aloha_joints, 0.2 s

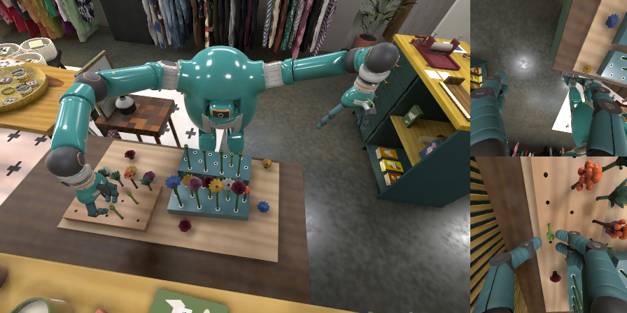R joints 123 69 -105 59 -65 88 25, 604 -387 158, 0 0 -100, -97 23 0, 21, tips 0 -19 145, 12 19 147, -12 19 147. L joints 137 94 -84 91 -66 115 -60, 426 395 324, 0 0 -100, 0 -100 0, 126, tips 0 75 145, 12 -74 147, -12 -74 147. Torso joints 431. Base. Camera 933 -30 823, -61 8 -79, 7 100 5
[2.384, 1.646, -1.468, 1.588, -1.149, 2.014, -1.041, 1.00, 0.000, 0.075, 0.145, 0.012, -0.074, 0.147, -0.012, -0.074, 0.147, 2.151, 1.201, -1.827, 1.034, -1.131, 1.540, 0.444, 0.16, 0.000, -0.019, 0.145, 0.012, 0.019, 0.147, -0.012, 0.019, 0.147, 0.431, 0.000, 0.000, 0.000]

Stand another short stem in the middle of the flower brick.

[2.384, 1.647, -1.468, 1.589, -1.149, 2.014, -1.041, 1.00, 0.000, 0.075, 0.145, 0.012, -0.074, 0.147, -0.012, -0.074, 0.147, 2.120, 1.209, -1.826, 1.067, -1.138, 1.497, 0.459, 0.09, 0.000, -0.015, 0.145, 0.012, 0.014, 0.147, -0.012, 0.014, 0.147, 0.431, 0.000, 0.000, 0.000]
